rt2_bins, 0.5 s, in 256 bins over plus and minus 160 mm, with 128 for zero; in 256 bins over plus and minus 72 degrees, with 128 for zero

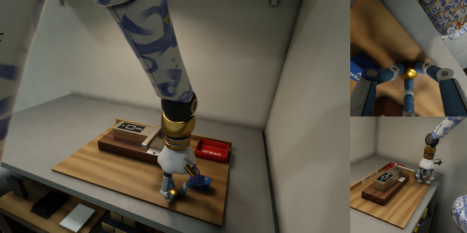R 407 -135 26, 1 -1 -100, -17 99 -1, 19, tips 0 -17 146, 16 10 146, -15 9 146. Camera 56 -186 411, 89 15 -43, 19 -98 4

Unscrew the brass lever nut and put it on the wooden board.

0 128 128 127 128 128 128 209 128 119 131 142 134 133 116 133 133
